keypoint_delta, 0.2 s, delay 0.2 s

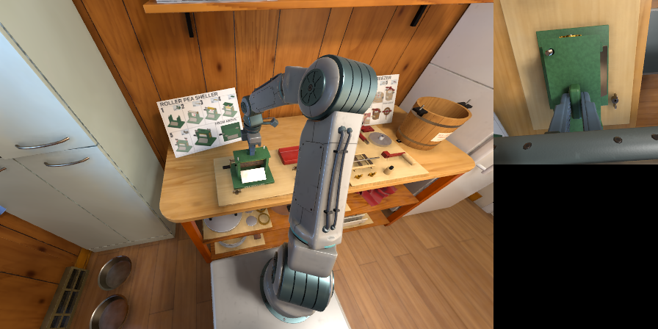R 22 547 572, 0 100 1, 21 1 -98, 13. Base. Camera 722, 0 74 67, 100 0 0

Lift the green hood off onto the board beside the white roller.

R512459497505500488494500513 B500500500
